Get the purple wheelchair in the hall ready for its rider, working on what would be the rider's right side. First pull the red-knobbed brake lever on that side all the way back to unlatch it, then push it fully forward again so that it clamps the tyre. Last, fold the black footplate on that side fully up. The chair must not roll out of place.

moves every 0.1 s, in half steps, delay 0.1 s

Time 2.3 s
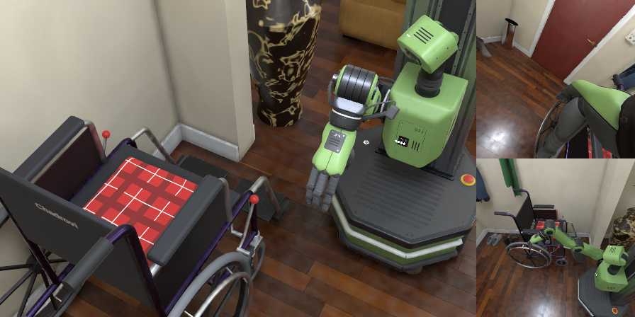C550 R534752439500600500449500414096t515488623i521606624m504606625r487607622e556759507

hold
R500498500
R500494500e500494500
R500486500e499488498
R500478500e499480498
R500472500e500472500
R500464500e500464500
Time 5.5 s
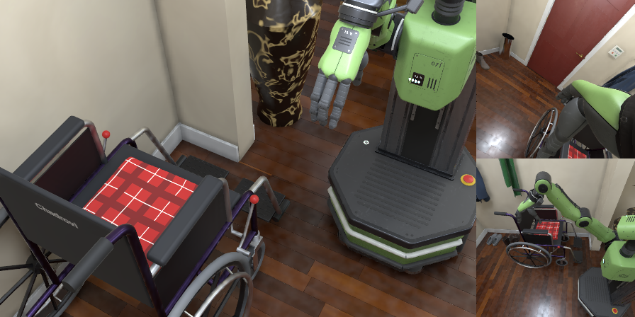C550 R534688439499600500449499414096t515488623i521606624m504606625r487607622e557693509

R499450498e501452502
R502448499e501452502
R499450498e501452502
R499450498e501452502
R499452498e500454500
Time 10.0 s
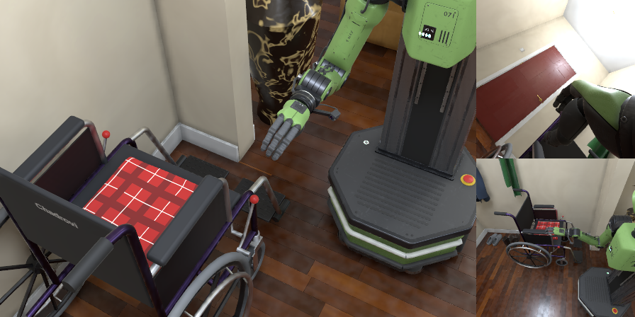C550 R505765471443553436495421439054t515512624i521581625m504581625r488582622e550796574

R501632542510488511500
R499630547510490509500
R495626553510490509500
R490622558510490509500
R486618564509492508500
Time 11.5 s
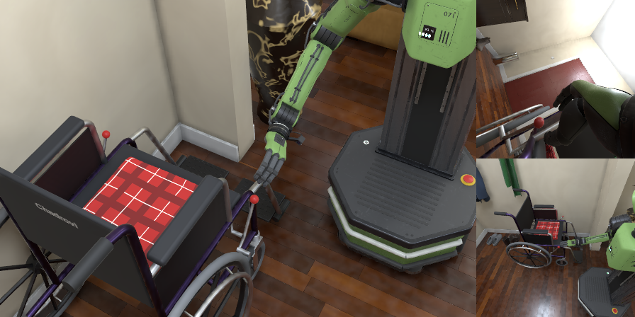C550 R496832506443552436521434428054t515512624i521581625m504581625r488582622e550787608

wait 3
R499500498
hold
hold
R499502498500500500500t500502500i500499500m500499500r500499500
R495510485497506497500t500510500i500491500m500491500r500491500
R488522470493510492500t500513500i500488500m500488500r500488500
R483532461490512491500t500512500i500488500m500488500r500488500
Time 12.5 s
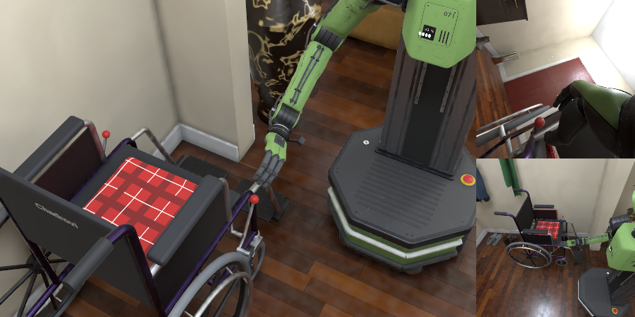C550 R495832504442552437519433428049t515515624i521579625m504579625r488580622e551788606

R481534462490512491500t500510500i500488500m500488500r500487500
R484530465493510492500t500509500i500488500m500488500r500488500
R486524471496508495500t500510500i500492500m500494500r500494500
R490518478497506497500t501500500i500497500m500494500r500495500
R493512485t502510497i500495498m500498499r500496500
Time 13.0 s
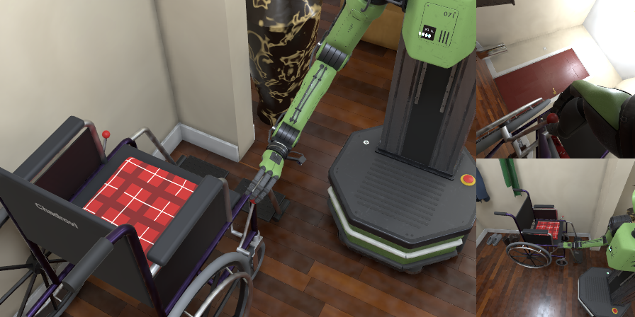C550 R491840496440551438508427432018t514528625i521562626m504561626r488561622e553794592

R495506491499502498500t504522492i499489496m500494497
R497504497t503524491i499488495
Rt502518494i499491497m500495498r500497500
Ri500491497m501494498
R501494496t503519494i500493498m501492497
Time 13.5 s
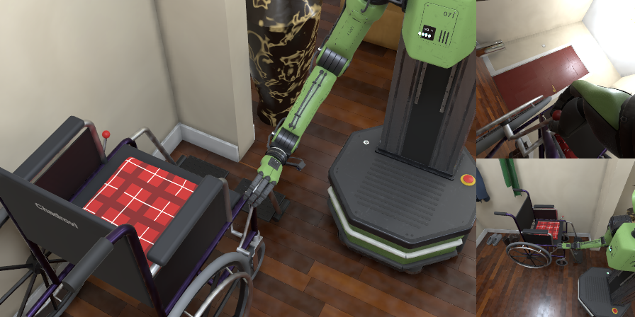C550 R489842494440552439506427432008t515534623i521556624m504559625r488557622e553795588

Rt503521492i500491497
Rt503524490i499490496m500491496r500498500
Rt503522492i499491497
Rt503520493i499492497m500492497
Rt503518494m501493497
Rt502515495i499493497m501494497
R499492496t502514496i499495498m501495498
R498490494t502512496
R497486491500500500500i499496498
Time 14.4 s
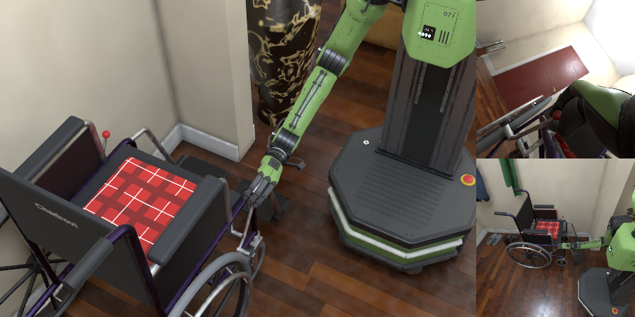C550 R490842494440552440505427432008t514534623i521555624m504558625r488553622e553795588

R494482487t502512496m500496498
R490480482503502503500t502514496i500497499
R489478479508502506500t501518494i500497499
R487480475511504509500t500519494i500495498
R487482475511504509500t500518494
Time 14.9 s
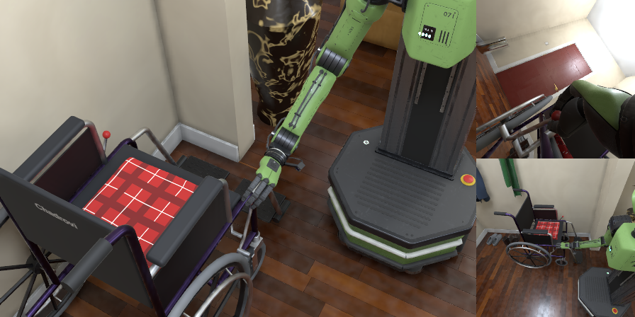C550 R488840491438555443505431428008t516533623i521554624m504557625r488553622e553795588

R490484482506502506500t500516495i499493497m500495498
R495488491t500515495
Rt500514496i499491497
hold
R499492496499500503500t500512496i499492497
R494490487504502505500
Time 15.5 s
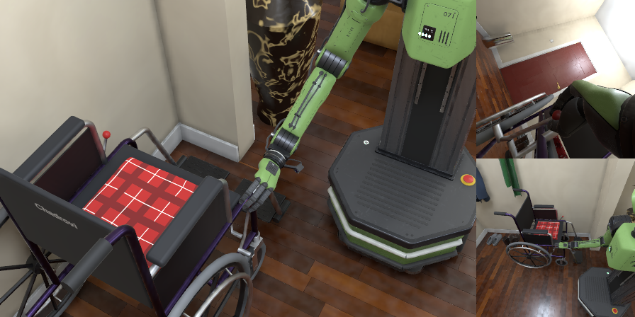C550 R486839488436556447506435424009t515534623i522557625m503559626r488553622e552796586

R487488475508504506500t500511497
R482486466513506506500t500510497i499491496
R478488461515506506500t501511497
R477488457509506501500t502512497m501495497
R476492453502508493500t504513497i499495499
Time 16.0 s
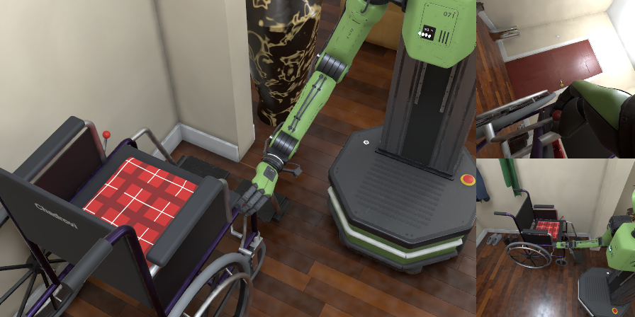C550 R484838484432557454505441419008t513533623i521554624m503557626r488553622e551796581

R473496452496508489500t505514496i499497499m501498498
R474498454494508489500
R476500460497506492500t507512496i499498499
R480500465498506494500t508510498m500496498
R484498472499504496500t509509498
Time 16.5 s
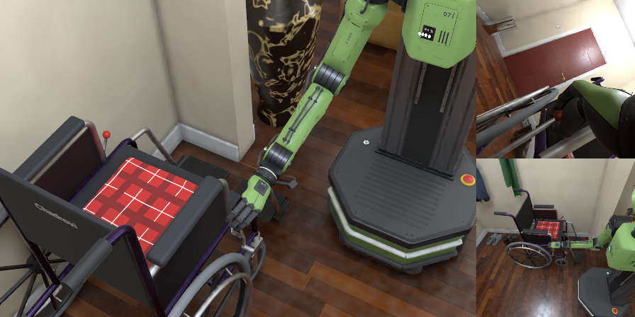C550 R477839472434563460496443418006t508535623i521553623m504558626r488553622e548796568

R489496480497502497500t508511497i499496499r500499500
R495500491499502496500i499495499m500497499
R497502492
Rt505513497m500499500
hold
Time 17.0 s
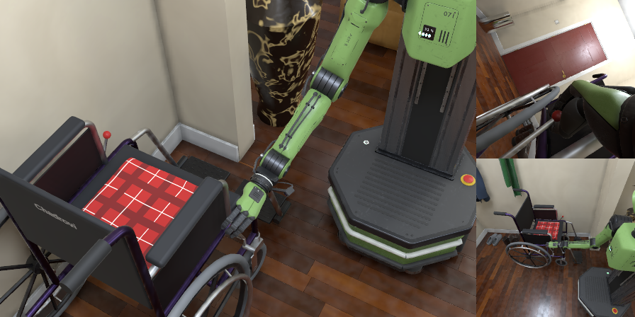C550 R474839468435565461492443418007t510533623i521555625m504556625r488552622e546795562

Rt504512497
Rt504511497
Rt504513497
R499500498t504518494i499491496m500498499
R501498497498500501500t504519494
R508496504m500498499r500499500
R513492514499498503500t505519494
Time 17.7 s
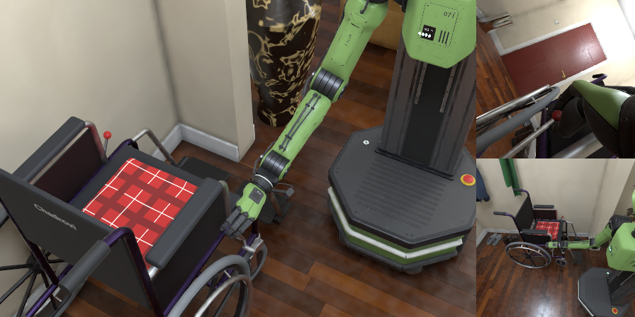C550 R474839467435564460493442419006t509534623i521554624m504555625r488552622e546795561

R520488527499496504500
R525486536498494507500
R531488547501494510500t504516494i499489496m500497499
R534494552502492512500
R537500553499492511500t502515496i500490497m500496499
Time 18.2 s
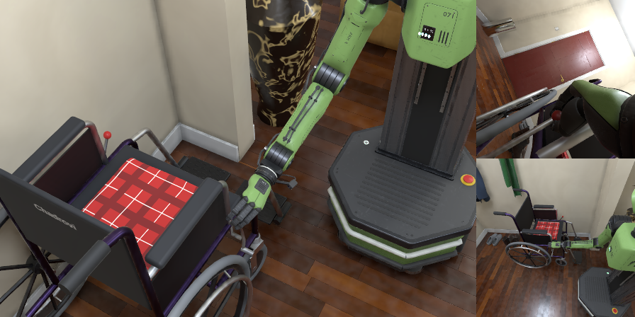C550 R479837474433560457499442419005t510535623i520555624m504554624r488551622e549796570

R534506552494492506500
R533512548484492497500t501515495i500493497m500498499
R530514545478492491500t501514496i499494498m500499500
R527516542477492487500t500511496i499495498m500501500
R525516536479494488500t501510497
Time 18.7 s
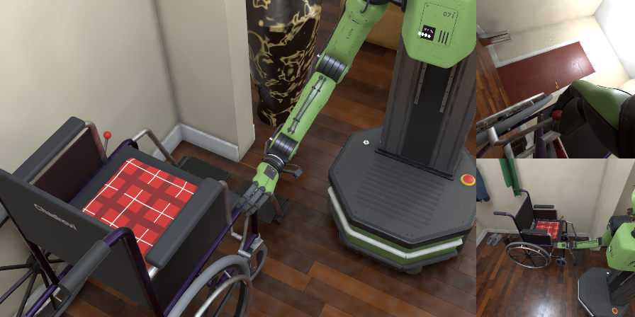C550 R485839485436554446505432427004t510534624i521554625m504553624r488551622e552796582

R520514529487496492500t502509497i500495498
R518510521495498497500i500496499
R513506514498498501500t502512497m500499500
R510502509t502515496
Ri500496498m500498499
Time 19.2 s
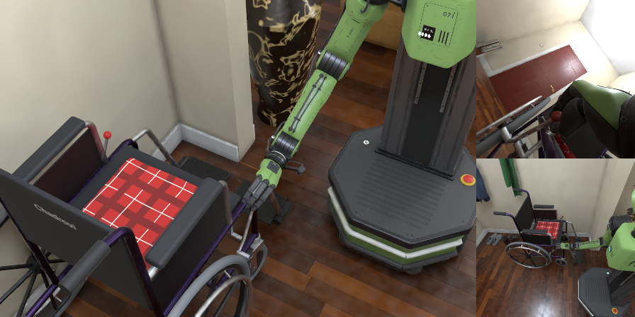C550 R489842490440551439504425434006t509532624i521553625m504553624r488551622e553796585

Rt502514496m500499499
Rt501512496i500496498
Rt502512497m500501500
R507502502t501509498i500498499
Rt501503499i500499500m500499500
R507500502t500499500i500501500m500500499r500501500
R508498504t501498500i500502500m500502500r500503500
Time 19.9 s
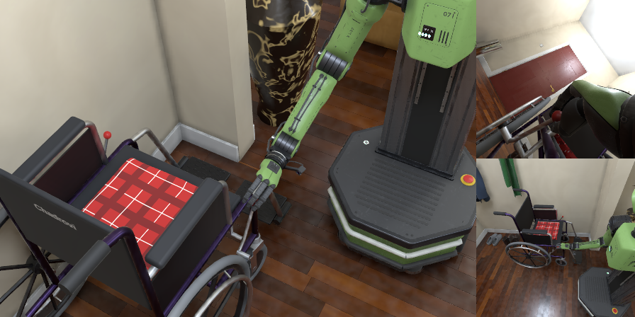C550 R489842490440551439504425434006t508533624i522554624m504553624r488551622e553796585

R506498506t501498500i500504500m500504500r500504500
R508498510503498501500t501498499i500505500m500505500r500505500
R510496516504498501500t504492500i500514501m500513501r500516500
R509488527505496503500t506482499i500519501m500519501r500520500
R509480539505492503500t507473499i499523501m500529501r500524500
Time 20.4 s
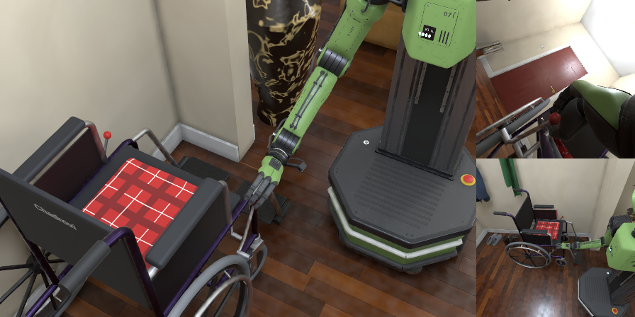C550 R490840492440551438506426433020t509525624i522561625m504560624r488558622e553795587

R513472557505488496500t503480500i499523500m500521501r500524500
R520468571503482484500t501490500m500516500
R534470590502478463500t499499500r500511499
R548482598502478442500t500501500
R555500600502484423500
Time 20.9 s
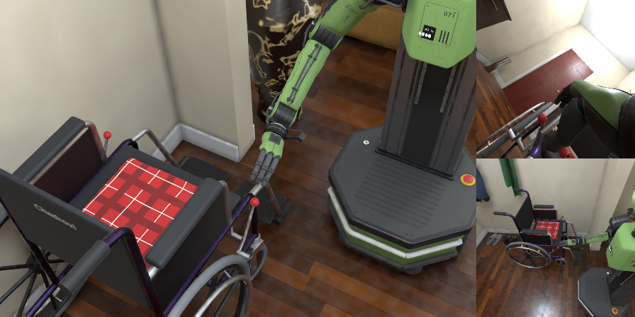C550 R497834510459562433503427431074t515502624i521591625m504591625r487591622e549786608

R553514594503492415500
R544524586503504410500
R532530582506512411500
R521536580506522411500
R509540577507530415500
